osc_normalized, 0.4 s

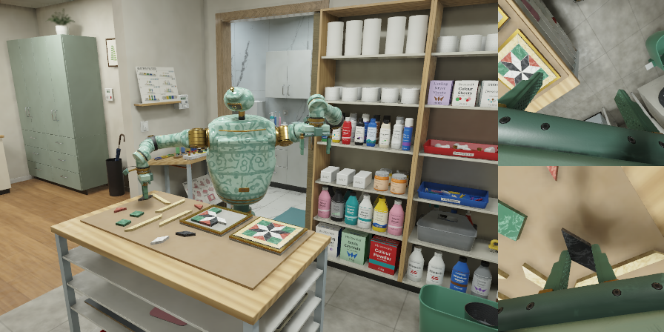R 193 -523 949, 0 0 -100, -95 -32 0, 33. L 481 285 1219, 0 1 -100, 0 100 1, 110. Base. Camera 1949 -209 1555, -96 13 -26, 13 99 0

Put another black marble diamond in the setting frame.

[0.402, 0.461, 0.023, 0.000, -0.003, 0.191, 0.55, 0.000, 0.000, 0.000, 0.000, 0.000, 0.000, -1.00, 0.000, 0.000, 0.000]
